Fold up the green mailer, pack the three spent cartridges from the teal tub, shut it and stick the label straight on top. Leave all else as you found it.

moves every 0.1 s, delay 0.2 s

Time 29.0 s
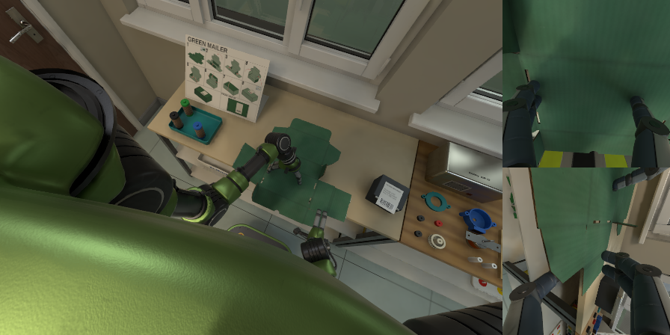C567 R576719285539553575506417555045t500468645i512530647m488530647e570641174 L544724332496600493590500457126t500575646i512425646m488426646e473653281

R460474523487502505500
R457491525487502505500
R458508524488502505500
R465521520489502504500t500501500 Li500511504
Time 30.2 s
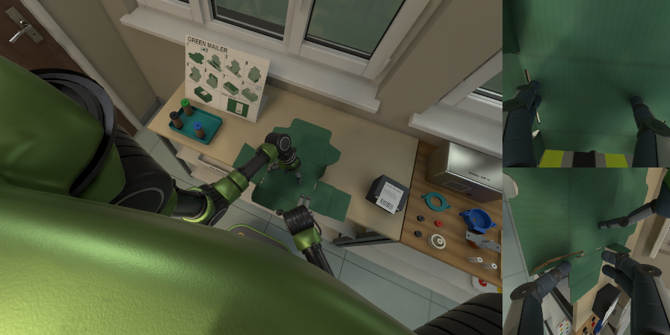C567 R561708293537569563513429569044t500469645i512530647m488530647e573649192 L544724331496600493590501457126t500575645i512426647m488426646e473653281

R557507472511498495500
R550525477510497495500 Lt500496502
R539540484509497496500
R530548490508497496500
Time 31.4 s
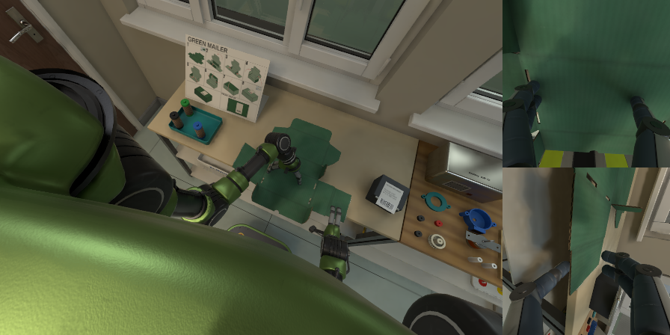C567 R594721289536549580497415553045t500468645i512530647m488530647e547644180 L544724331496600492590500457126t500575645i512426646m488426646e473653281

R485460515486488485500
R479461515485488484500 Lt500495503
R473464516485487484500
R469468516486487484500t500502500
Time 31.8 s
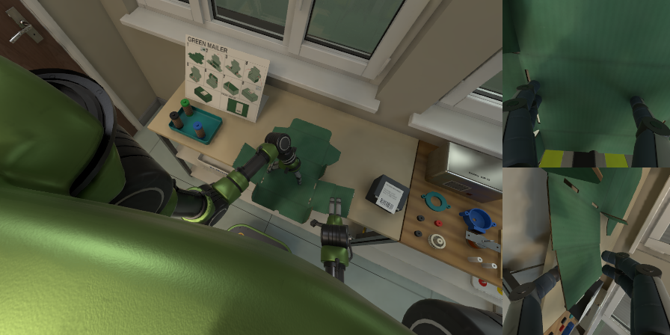C567 R591710294534554577481424562046t500467645i512530647m488530647e553645180 L544723332496600493590500457126t500575645i512426647m488426647e473653281

R465475517486487484500 Lt500495502i500512504
R462480517486488484500
R460484518486488485500
R467488510489491489500t500502500 L500505503t500496501m500500499
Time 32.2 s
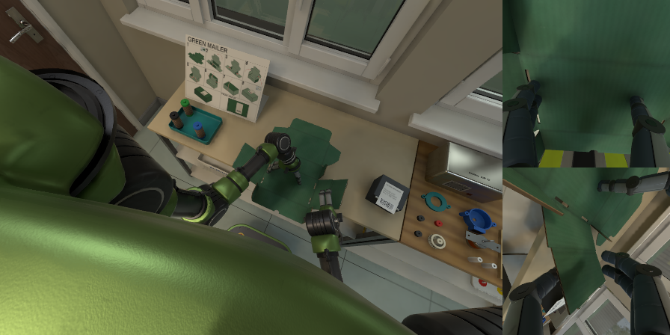C567 R582701299533560572459440569046t500468646i512530647m488530647e565647184 L544723332496600492590500457126t500575646i512426647m488426647e473653281

R490496490498498498500 L506505514
R511505466506506507500t500502500 L512505526
R522514445512511513500 L517505536
R520517442513511514500 L518505539
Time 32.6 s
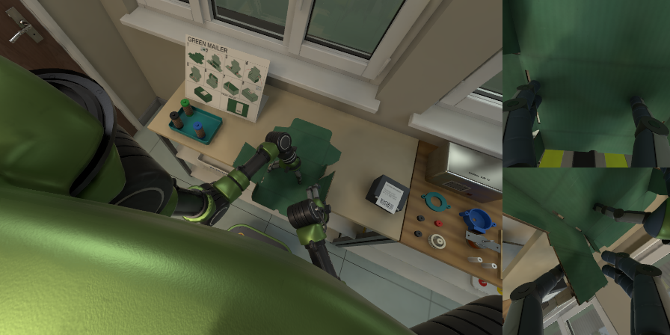C567 R574697300534564569448451570045t500469646i512530647m488530647e571650193 L546723333496600492590500457126t500575646i512426647m488426646e475652282

R512513458510508510500t500499500 L519505540t500496501
R505506479 L516505535
R501502494 L509505523i500511503
L503505511
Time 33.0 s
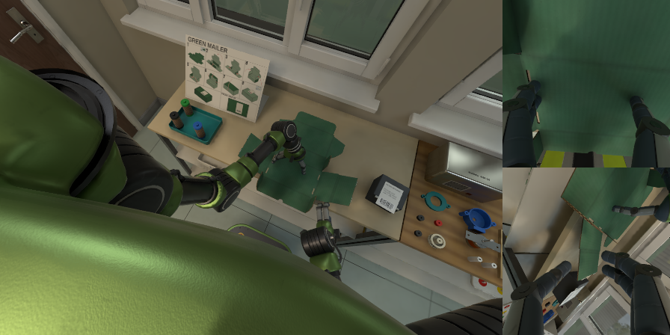C567 R579702284534559574464436568044t500469646i512530647m488530647e572640173 L552724347496600492590501457126t500574645i512427647m488426646e484648296

Lt500497501
hold
Lt500497502i500509503m500500501
hold
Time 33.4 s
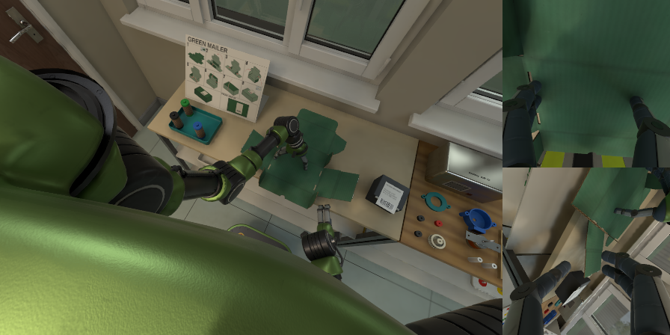C567 R579702284534559574464436568045t500468646i512530647m488530647e573640172 L553724350496600492590501457126t500575645i512428647m488426646e486646298

hold
Li500508503
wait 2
R500500501 Li500507503m500501500
Lt500498501
Li500507503
hold
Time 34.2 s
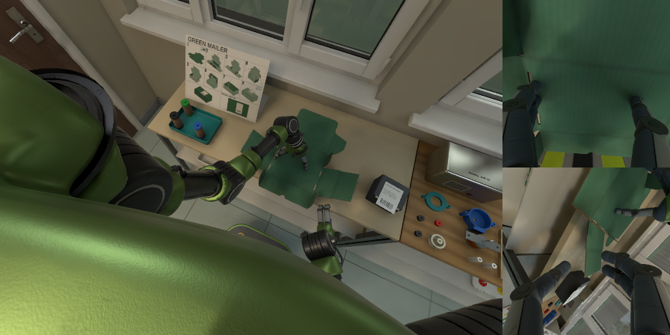C567 R579702284534559574464436568045t500468646i512530647m488530647e573640172 L553723350496600492590500457126t500574646i512427647m488426647e486646298

Li500506503
Lt500498500i500506502
R500500501500500501500t500503500i500497500m500497500 L498505500t500497500i500506501m500502500
R498501502505505509500t500505500i500495500m500495500 L498500500t500489500i500511500m500510500
R496501505512511520500t500505500i500495500m500495500 L498492500t500488500i500506500m500511500
R494500506518516529500t500505500i500495500m500495500 L498485499t500487500i500499500m500511499
R493499507521519534500t500505500i500495500m500495500 L499479499t500488500m500511499
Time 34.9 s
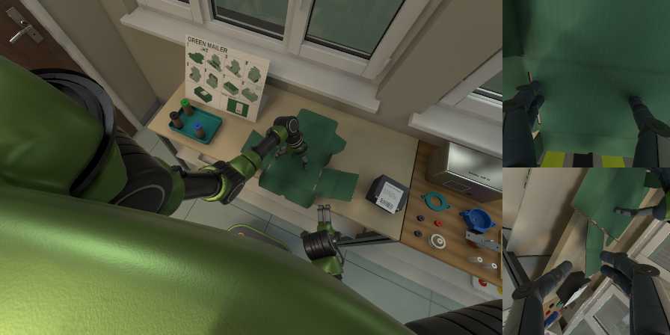C567 R579702284533559574468433567038t500472646i512527647m488527647e571640172 L553723350496600492590501457123t500570645i512429646m488432647e486646297

R492498506522520535500t500506498i500496499m500496499 L498476500500501500500t500488500m500511500
R492499506522520536500t500502500i500498500m500498500 L497475503t500488500m500512500
R492500506522520535500t500506498i500495499m500495499 L496475507t500488500m500513500
R493500507523520535500t500500501i500499500m500499500 L495475512t500488500m500512500
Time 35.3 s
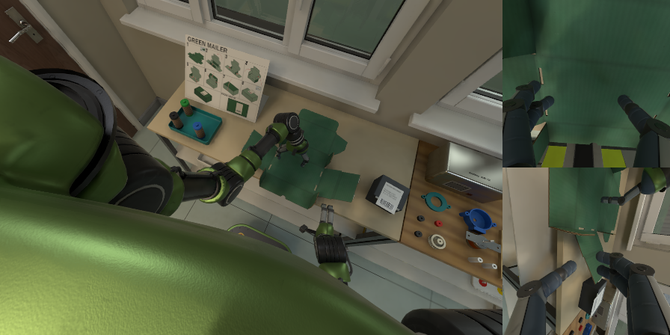C567 R577702286528552580510415552027t500478645i512522646m488522646e561638167 L553717349496600492590500456101t500554646i512427646m488446647e485647296

R493499506523521534500 L493474514t500488500m500512500
R493499506523521534500 L493474515500500501500t500488500m500512500
R493499506523521534500 L492478518t500488500m500512500
R493499507523520535500 L493483523501500500500t500488500m500512500
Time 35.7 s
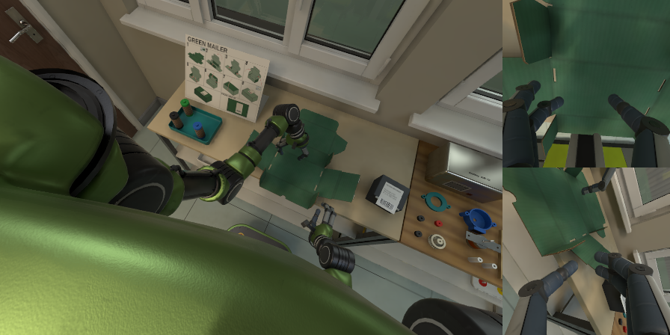C567 R575702288529543586552418523024t500479645i512520646m488520646e549636166 L551709353496600492590500456079t500539646i512427646m488461647e485647297

R494500508523520535500 L492488527500501499500t500488500m500512500
R495500510522520534500 L492490529500501498500t500492498i500510503m500506499
R497500511520519533500 L492491530500501498500t500498500i500502500m500501500
R497500512517517532500 L492493530500501498500t500498500i500509500m500503500
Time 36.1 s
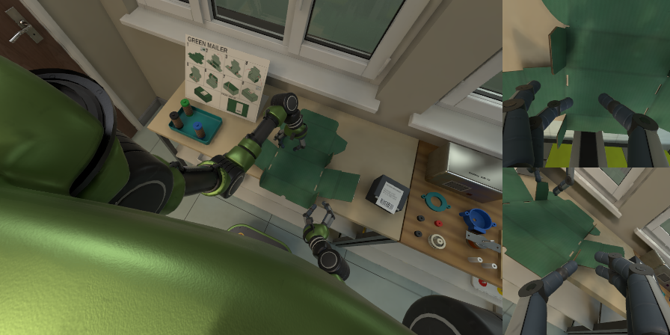C567 R573702291535533588581442490025t500478646i512520646m488521646e544635166 L549704361496600492590500456057t500525646i512427646m488475647e486645301

R497501512515515530500 L493495530501501498500i500509499
R495502513513513528500 L493496531501501497500i500510499
R494504512511511525500 L493498531i500510499
R494507512509510522500 L493499531501500497500i500511499
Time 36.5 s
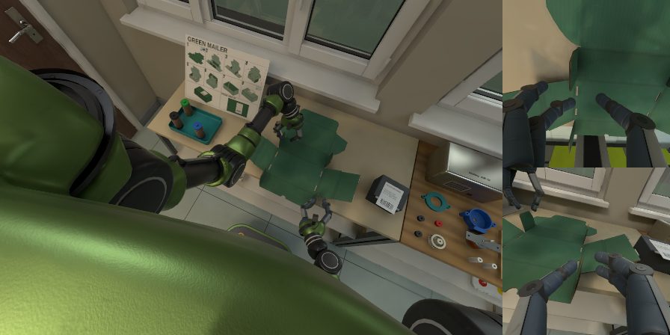C567 R572702295541529587591477465025t500478646i512521646m488521646e550637167 L547702370498600492589498455047t500522645i512439647m488478646e487641308

R495516507506507516500 L495508522i500512500
R495526502504505510500 L497518512i500513500
R496534496 L499528502i500513500
R496537494 L499531498i500512500
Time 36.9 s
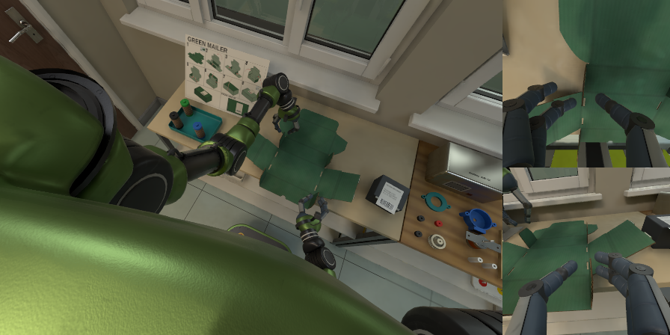C567 R570706298542531585589503455025t500478646i512521646m488521646e560641172 L545704379501600493589496454039t500522645i512454646m488479646e488637316

R498529495 L499525497i500512500
R499517497 Li500512500
Li500512500
Lt500498500i500505500m500501500
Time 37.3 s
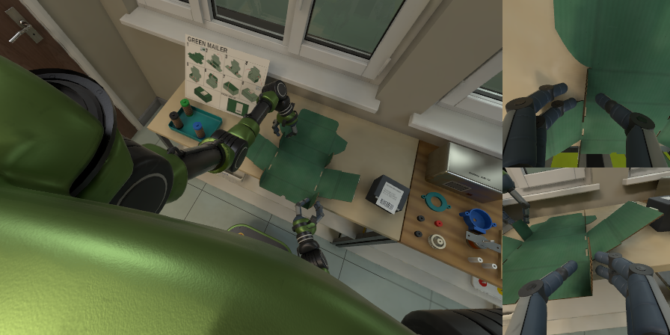C567 R570716297543530585589504454025t500478646i512521646m488521646e562643176 L545712379501600493589496454031t500522645i512468646m488479646e489635318

Lt500488496i500506498m500510497
Lt500501500i500505500m500500501
Lm500498501
hold
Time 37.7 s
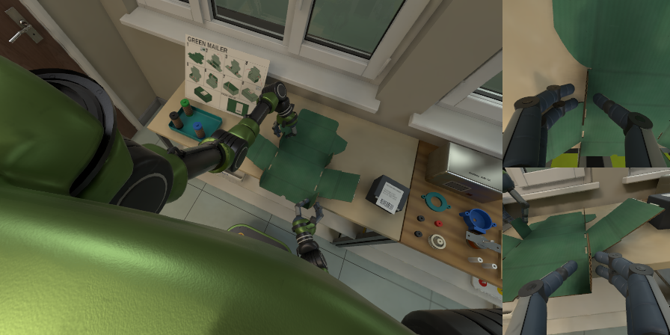C567 R570717297543531585589504454025t500478646i512521646m488521646e562644177 L545713379501600493589496454019t500516644i512476646m488483645e489635318

R498499499
hold
hold
hold
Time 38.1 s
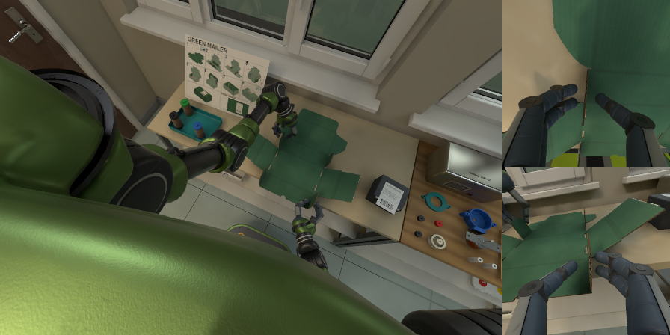C567 R569717297543531585589504454025t500478646i512521646m488521646e563644177 L545713379501600493589496454026t500522645i512479646m488480647e489635317

hold
Rt500505500i500496501m500496501 Lt500496500i500504500m500505500
hold
Rt500506500i500495500m500495500 Lt500496500i500504500m500506500
Rt500506500i500494500m500494500 Lt500496500i500504500m500506500
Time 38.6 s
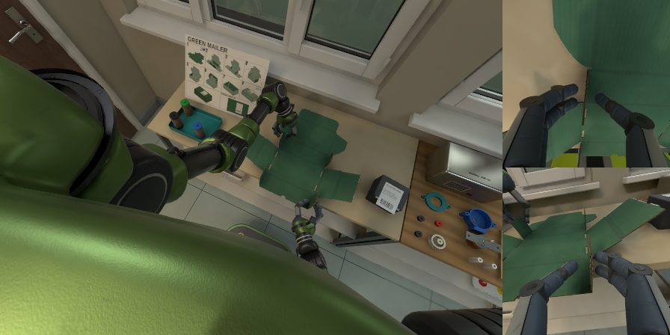C567 R569717297543531585589504454020t500482646i512518647m488518647e563643176 L545713379501600493589496454021t500520645i512482646m488483647e489635317

Rt500505500i500494500m500494500 Lt500496500i500504500m500506500
Rt500506500i500494500m500494500 Lt500496500i500504500m500506500
Rt500506500i500494500m500494500 Lt500496500i500504500m500506499
Rt500506500i500494500m500494500 Lt500496500i500505500m500506499
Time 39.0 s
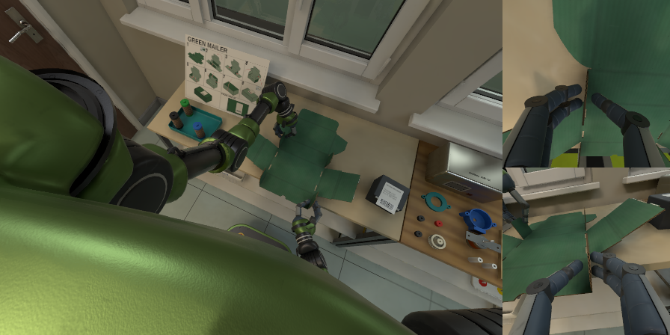C567 R569717297543531585589504454008t500487646i512513647m488513647e563643177 L545713379501600493589496454012t500516645i512485646m488488647e489635317

Rt500505500i500494500m500494500 Lt500496500i500505500m500505500
Rt500507497i500495497m500494497 Lt500496500i500505500
Rt500515491i500489493m500488493 Lt500501500i500505500m500499500
Rt500522486i500483491m500482490 Lt500499500i500502500m500502499
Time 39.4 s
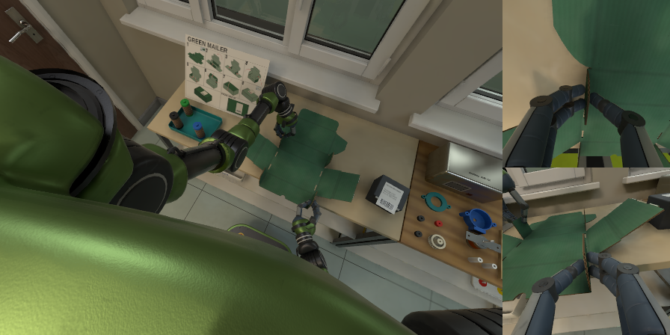C567 R569717297543531585589504454000t500492647i512508648m488509648e563643176 L545713379501600493589496454002t500511645i512491647m488493647e489635318

Ri500483491 Lt500492497i500504498m500508497
Ri500482491 Lt500483492i500510495m500514494
Lt500477487i500515491m500519490
Lt500479488i500515492
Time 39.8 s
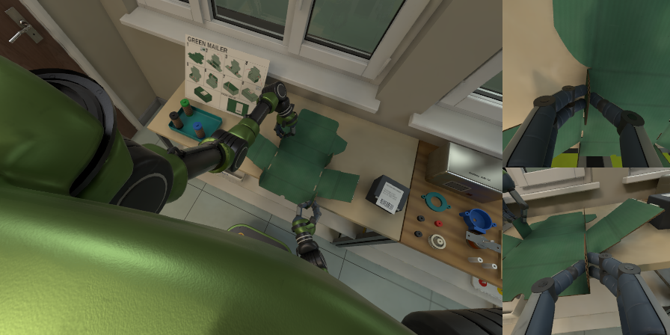C567 R569717297543531585589504454000t500494644i512508646m488508646e563643177 L545713379501600493589496454000t500510645i512494646m488494647e489635317

R500498500498499501500 L500499499501500499500m500519490
R502495502494499503500 L501498497503500498500
R504493504490499504500 L501497495507500497500
R503492506486500506500 L500495493510500496500
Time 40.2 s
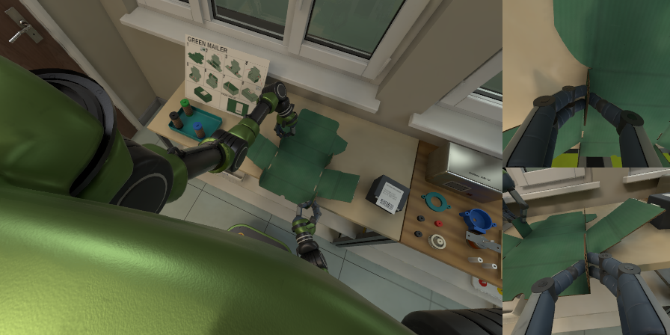C567 R569717297542532585589504454000t500494644i512508646m488508646e563643176 L545713379501600493589496454000t500509644i512494645m488495646e489635317

R503491507485500506500 L498494493513501494500
R502490508484501507500 L497494492514501493500
R502491509483501507500 L497494491516501493500
R503491511481501509500 L496495488519501491500
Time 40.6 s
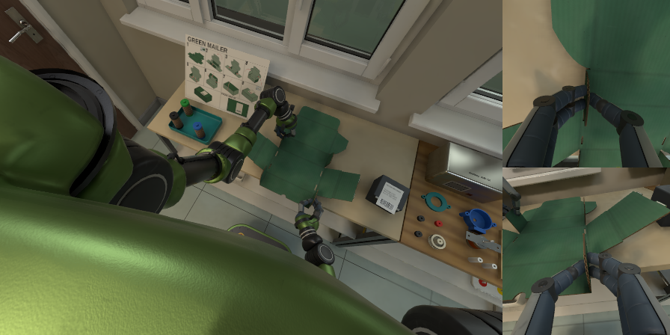C567 R570714299540546580589503454000t500494644i512507646m488509646e558642174 L545711378506600504588497453000t500509644i512494646m488495646e485641311

R504491513478501510500i500484493m500481491 L495495486522501490500
R506491516473501512500 L493495483526500488500
R508491517470501513500t500519489m500479490 L492495480529500486500
R510492521466501515500 L490498477532500484500
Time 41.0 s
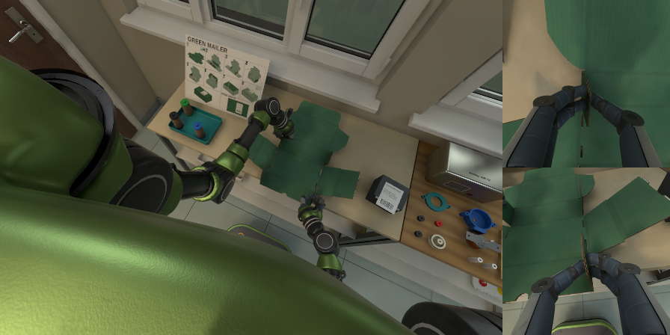C567 R571712303535565568588502453000t500494644i512507645m488510647e555643176 L544710375515596525588499452000t500509645i512494646m488495646e479648297

R512494523463501517500 L489501475535500482500m500517492
R513498526460501520500 L487504474533500482500
R514500528459501522500 L486507474528501485500
R514505526466501519500 L486510476519501489500
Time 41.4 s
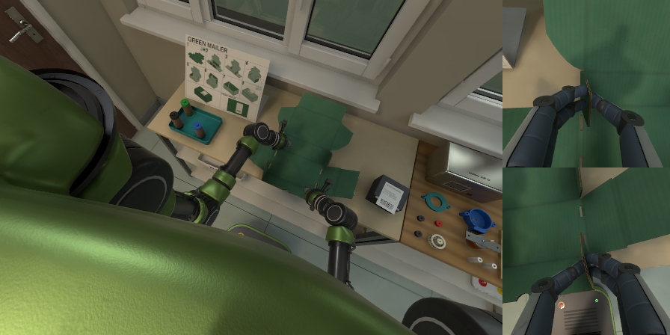C567 R574710309522589540588499452000t500494644i512507645m488510647e555650192 L542709370530578555588501452000t500509645i512494646m488495646e467654277

R513510524476501514500 L487514479
R509514519486501509500 L489517482
R506516514 L491519484500501499500
R502516509 L493518488
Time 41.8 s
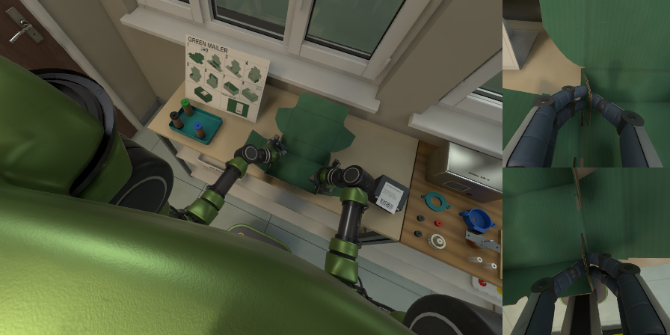C567 R579710317505600507587499451000t500494644i512507646m488509646e562654221 L538710364538560570587501452000t500509645i512494645m488495646e459654263

Rt500519489i500483492m500481491
L498512498
R498510499
hold
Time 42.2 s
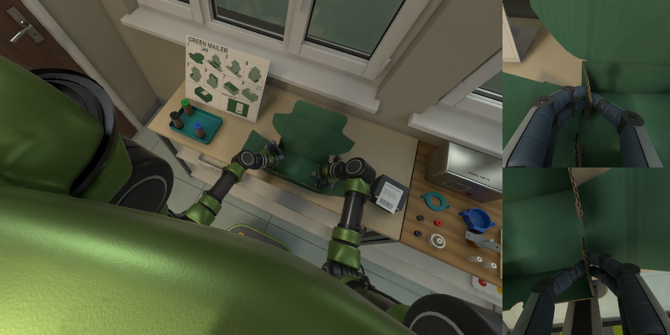C567 R580712321503600503587499450000t500495643i512508646m488510646e565654230 L536713361539559571587500451000t500509644i512494644m488496646e457654260

hold
hold
R501509502500493501500 L498509497498498501500
R503510506500488501500 L496509494498494501500
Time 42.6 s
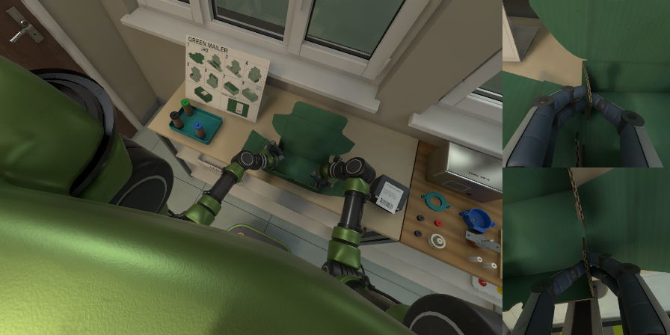C567 R580712321503600503587499450000t500495643i512508646m488510646e565654230 L536713361540559571587500451000t500509644i512494644m488496646e457654260

R504509506500488501500 L494510491498492501500
L493508490499491501500
R500505501i500481490m500483493 L494507491504494501500t500479489m500518490
L496505493510496501500
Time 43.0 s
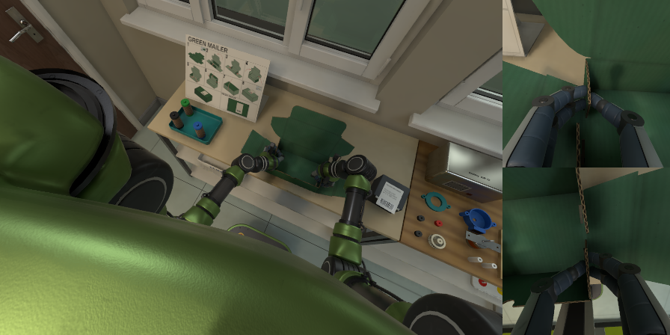C567 R581713322502600503591499459000t500495643i512509647m488508645e566653232 L535714359535559572590500456000t500509644i512494644m488495647e456653257

L498505494514499501500
L499505496515500501500
L499505497511500501500
L498504498506500501500
